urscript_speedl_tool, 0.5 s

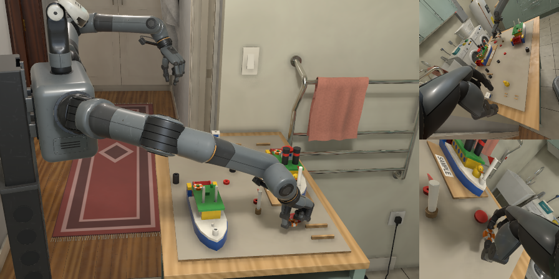R 287 808 1140, 1 100 0, 78 -1 63, 13, tips 17 25 108, 26 66 109, 6 44 66, -13 40 59. L -131 580 1800, -2 100 -1, -78 -1 62, 19, tips 16 -22 124, 26 -71 125, 6 -44 75, -13 -40 66. Base. Camera 1711, 2 42 91, 100 -4 0

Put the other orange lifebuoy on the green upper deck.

speedl(in_tool([0.111, -0.055, -0.127, 0.00, 0.01, -0.56]), a=5) # right
rq_move(228) # right
set_thumb([0.000, -0.001, -0.001]) # right
set_index([0.000, 0.002, 0.000]) # right
set_middle([0.000, -0.003, 0.006]) # right
set_ring([0.000, 0.002, 0.002]) # right
speedl(in_tool([0.000, 0.000, 0.000, 0.00, 0.00, 0.00]), a=5) # left
rq_move(203) # left
set_thumb([0.000, 0.000, 0.000]) # left
set_index([0.000, 0.000, 0.000]) # left
set_middle([0.000, 0.000, 0.000]) # left
set_ring([0.000, 0.000, 0.000]) # left
set_base([0.000, 0.000, 0.000])
